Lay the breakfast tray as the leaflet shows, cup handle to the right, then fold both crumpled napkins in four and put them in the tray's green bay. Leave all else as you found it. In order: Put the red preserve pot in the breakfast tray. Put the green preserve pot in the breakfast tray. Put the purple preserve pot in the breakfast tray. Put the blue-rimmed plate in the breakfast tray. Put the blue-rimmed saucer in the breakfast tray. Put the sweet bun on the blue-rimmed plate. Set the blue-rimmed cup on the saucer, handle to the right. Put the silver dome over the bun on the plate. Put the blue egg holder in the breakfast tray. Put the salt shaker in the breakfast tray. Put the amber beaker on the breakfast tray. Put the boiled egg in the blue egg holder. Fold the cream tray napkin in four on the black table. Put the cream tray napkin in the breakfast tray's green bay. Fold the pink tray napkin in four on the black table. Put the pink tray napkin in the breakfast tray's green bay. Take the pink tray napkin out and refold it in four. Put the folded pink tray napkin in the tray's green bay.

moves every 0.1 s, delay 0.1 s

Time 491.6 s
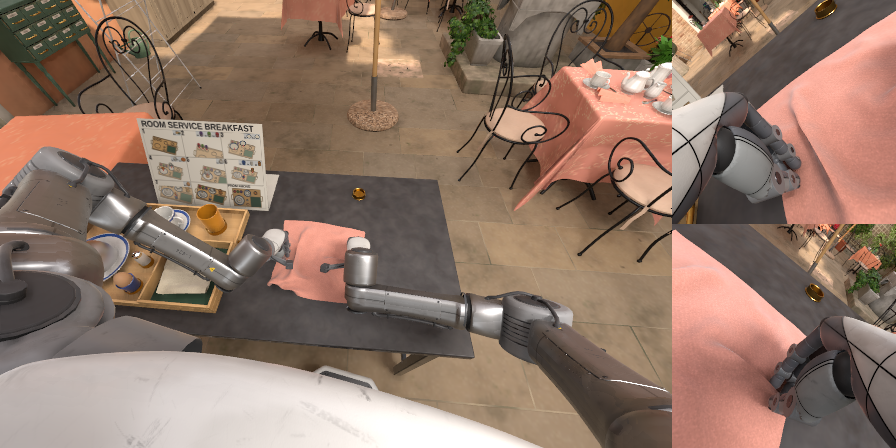C555 R511686343500600502511498599001t517540635i526559636m507556636r489544572e587624277 L456686350500600502486502401000t517460635i526448635m507446635r489457571e384581323 E514554

R501503499t501506500i500494500m500494500 Lt501493500
R501503499t500501499i500493499m499497499 Lt501493500
Rt501505499i499495499m499497499 L501503500t501492499
R501503499t502515495i498493497m499492496r500500498 Lt501490498i499501500m500502499
Rt503524492i497490496m499488494r500500497 L501503500t502481494i497506498m499507497r500500498
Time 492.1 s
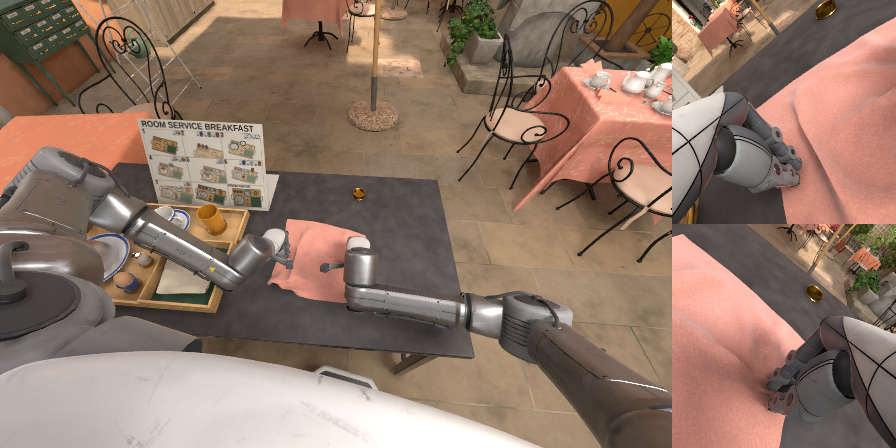C555 R511686344500600502511498599000t517540635i526556636m507555636r489544571e587624278 L456686350500600502486502401000t517459636i526448635m507448636r489457571e384581323 E514554

Rt504529489i496487495m498485493r500500497 L501502500t503473490i496510496m499510494r500500497
Rt503529489r500500497 Lt504471488i496511495m499511493r500500497
Rt503528489i496488495m496486493r500500497 Lt503473488m498510494r500500497
Rt504529489r500500497 Lt503473488r500500497
Rt504529489r500500497 Lt503476489r500500497
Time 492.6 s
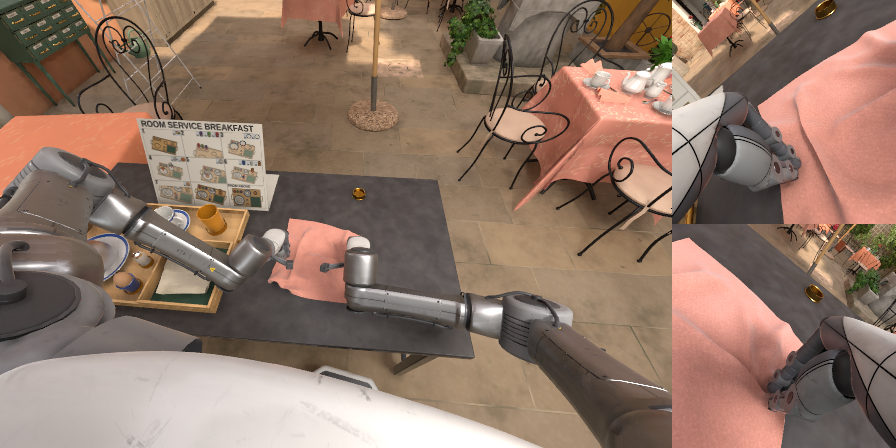C555 R511686343500600502511498599000t517540636i526554636m509553636r489544566e587624277 L456687350500600502486502401000t518453635i526446636m507454633r489457566e384581323 E514554

R501502498t504529489r500501497 Lt503476490r500500497
Rt504529489r500501497 L500501499t503476490r500499497
Rt504529489r500501497 Lt503476490r500499497
R501503498t504529489r500501497 Lt503476490r500499497
Rt504529489i496488495 Lt503476489i496514494r500499498
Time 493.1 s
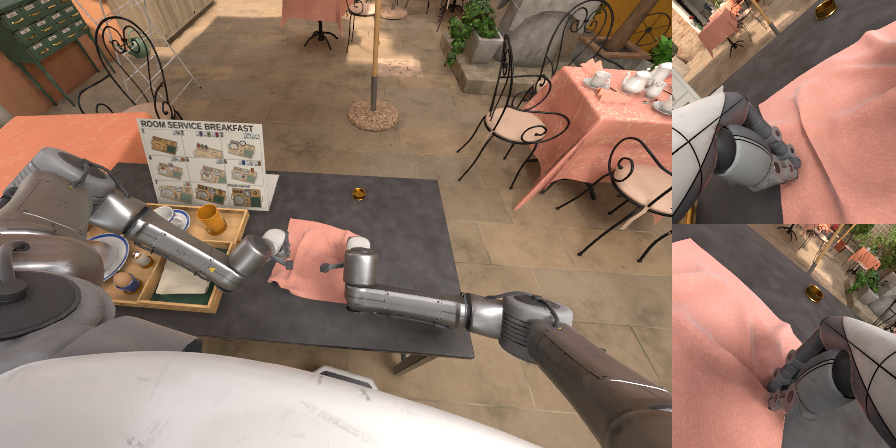C555 R511686343500600502511498599000t517540636i526554636m509554636r489545561e587624277 L456687349501600502486502401000t518453635i526446636m507454633r489455562e384581323 E514554

Rt504529489r500501499 Lt503476489
Rt504529489 Lt503476490r500498499
R501502498t504529489 Lt503476490i495513495
Rt504529489 Lt503477490
R501503499t504529489 Lt503477490
Rt504529488 Lt503476489
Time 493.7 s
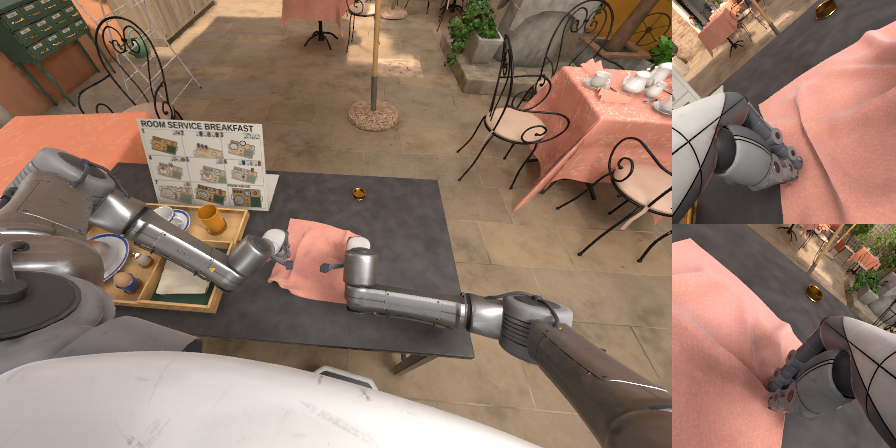C555 R511686343500600502511498599000t517541636i526555636m509554637r489546560e587624277 L456687349501600502486502401000t518453635i528448635m507454633r489453560e384581323 E514554

Rt504529488 Lt503476489
Rt504529488 Lt503476489
R501502498t504529489 Lt503477490
Rt504529489 Lt503476490
Rt504529489 Lt503476490
R501503499t504529488 Lt503476490
Rt504529488 Lt503476490
Rt504529488 Lt503476489
Rt504529488 Lt503476489
R501502498t504529489 Lt503476489
Rt504529489 Lt503476490
Rt504529489 Lt503476490
R501503499t504529488 Lt503476490
Rt504529488 Lt503476489
Rt504529488 Lt503476489
Rt504529488 Lt503476489
R501502498t504529489 Lt503476490
Rt504529489 Lt503476490
Rt504529489 Lt503476490
Rt504529488 Lt503476489
Rt504529488 Lt503476489
Rt504529488 Lt503476489
Rt504529488 Lt503476490
Rt504529488 Lt503476490
Rt504529488 Lt503476490
Rt504529489 Lt503476489
Rt504529489 Lt503476489
Rt504529488 Lt503476489
Rt504529488 Lt503476490
Rt504529488 Lt503476490
Rt504529488 Lt503476490
Rt504529488 Lt503476489
Rt504529488 Lt503476489
Rt504529489 Lt503476489
Rt504529489 L501498499t503476490
Rt504529488 L501493500499500501500t503476490
